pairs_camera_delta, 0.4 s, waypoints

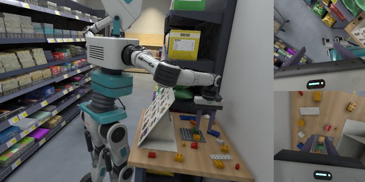R 340 193 929, -6 95 29, -99 -8 7, 50. L -160 -332 1460, -6 96 28, 65 25 -72, 128. Base. Camera 520, 5 -96 -29

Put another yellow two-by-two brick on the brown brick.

R: position x=+14 y=+60 z=-137 rotation rx=-0.2 ry=-4.1 rz=-1.1 | L: position x=+0 y=+1 z=+0 | base forward=+0 left=+0 turn_left=+0.0
